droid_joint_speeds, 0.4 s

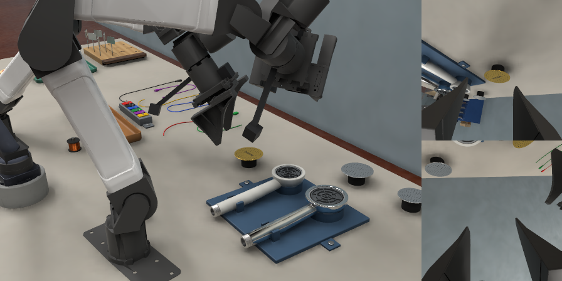R joints -26 -19 121 29 48 -25, 394 -347 194, 80 37 -48, -38 92 7, 75. L joints 58 48 50 48 90 3, 360 -181 76, 29 -47 -83, 82 57 -3, 75. Camera -243 -909 504, 56 71 -43, 77 -64 -5

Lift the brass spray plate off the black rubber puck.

[0.03, -0.06, 0.07, -0.10, 0.04, -0.09, 0.00, 0.04, 0.09, -0.12, -0.04, 0.04, -0.10, 0.00]
